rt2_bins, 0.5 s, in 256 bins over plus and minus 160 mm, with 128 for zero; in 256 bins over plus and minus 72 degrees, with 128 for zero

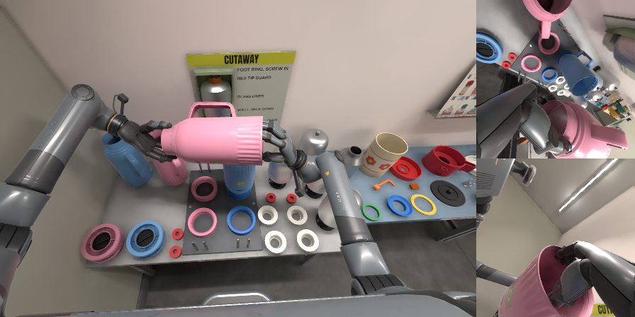R 493 -64 447, 18 98 4, 0 -3 100, 89, tips 17 -1 125, 29 104 123, 6 104 125, -18 103 122. L 547 169 430, -17 -97 15, 17 12 98, 75, tips 17 -4 124, 28 -93 125, 6 -96 124, -16 -89 121. Base. Camera 125 -4 869, 61 -3 -79, -5 -100 0

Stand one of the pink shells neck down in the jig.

0 128 129 126 128 128 128 0 130 127 127 128 125 129 128 129 127 128 131 126 128 128 128 128 128 128 97 128 128 128 128 128 128 128 128 128 128 128 128 128 128 128
